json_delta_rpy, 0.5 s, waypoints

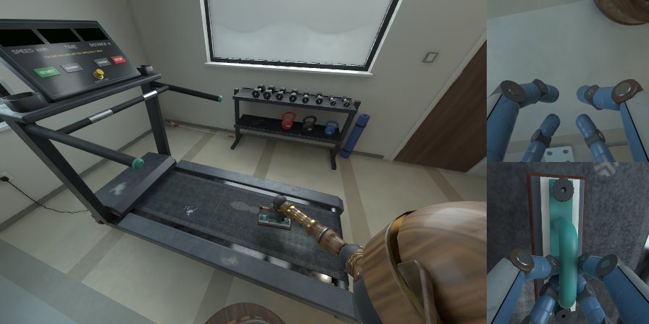R 646 -431 380, 22 -14 -97, 24 -95 20, 4, tips 0 -15 176, 11 1 177, 0 9 176, -8 -3 175. L -8 593 776, 0 0 -100, 0 -100 0, 40, tips 0 30 179, 30 0 179, 0 -29 179, -30 0 179. Base. Head -17 40. Camera 116 -25 1425, 73 -23 -65, -30 -95 0

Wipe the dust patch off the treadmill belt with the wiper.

{"right": {"position": {"x": 24.8, "y": -45.9, "z": -74.7}, "rotation": {"roll": -1.7, "pitch": -4.5, "yaw": -3.8}, "grip": 0.00, "thumb": {"thumb_x": 0.0, "thumb_y": 15.6, "thumb_z": -9.8}, "index": {"index_x": -25.5, "index_y": -2.3, "index_z": -18.2}, "middle": {"middle_x": -0.9, "middle_y": -23.3, "middle_z": -16.1}, "ring": {"ring_x": 22.3, "ring_y": 3.0, "ring_z": -16.6}}, "left": {"position": {"x": -0.1, "y": 0.0, "z": -0.1}, "thumb": {"thumb_x": 0.0, "thumb_y": 0.1, "thumb_z": 0.2}, "index": {"index_x": 0.3, "index_y": 0.0, "index_z": 0.1}, "middle": {"middle_x": 0.0, "middle_y": -0.4, "middle_z": 0.1}, "ring": {"ring_x": -0.3, "ring_y": 0.0, "ring_z": 0.1}}, "base": {"forward": 0.0, "left": -0.1, "turn_left": 0.0}}
